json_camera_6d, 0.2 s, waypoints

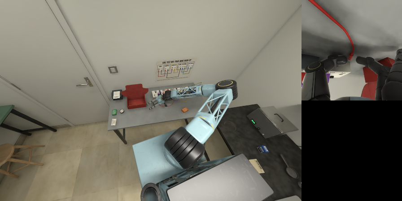R 69 17 1245, -38 24 89, -77 45 -45, 22, tips 0 -24 158, 30 125 156, 0 22 160, -30 125 157. Camera 1025, 0 -60 -80
{"arm": {"position": [0.069, 0.017, 1.245], "rotation": [0.511, 0.859, -0.012, -0.769, 0.451, -0.452], "gripper": 0.022, "thumb": [0.000, -0.024, 0.158], "index": [0.030, 0.125, 0.156], "middle": [0.000, 0.022, 0.160], "ring": [-0.030, 0.125, 0.157]}}

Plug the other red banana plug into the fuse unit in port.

{"arm": {"position": [0.070, 0.019, 1.249], "rotation": [0.511, 0.859, -0.012, -0.769, 0.451, -0.452], "gripper": 0.022, "thumb": [0.000, -0.024, 0.157], "index": [0.030, 0.126, 0.156], "middle": [0.000, 0.022, 0.160], "ring": [-0.030, 0.125, 0.157]}}
